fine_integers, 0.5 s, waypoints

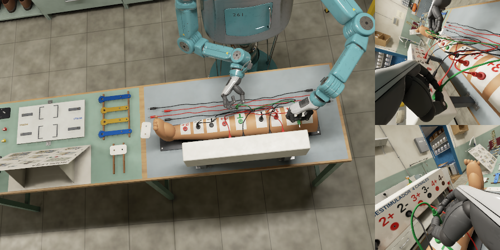R 486 -89 217, 88 29 -38, 33 -94 3, 1, tips 18 35 106, 18 58 107, 7 44 66. L 580 145 242, 38 -1 -92, 0 100 -1, 1, tips 17 -35 106, 19 -57 108, 7 -44 65. Base. Camera 1070 -141 1808, -32 -10 -94, 8 99 -13
48606,-8918,21709,-24474,-4396,-16420,114,1774,3498,10618,1841,5778,10746,662,4448,6594,58049,14538,24154,2,27490,-91,113,1744,-3462,10634,1889,-5704,10778,654,-4445,6488,0,0,0

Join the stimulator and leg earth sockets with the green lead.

51859,-7755,18221,-24520,-4561,-16554,0,1774,3948,10419,1962,5258,10511,663,4449,6353,58297,14661,20263,17,27685,-31,0,1765,-3822,10470,1941,-5406,10598,655,-4444,6449,-6,0,0
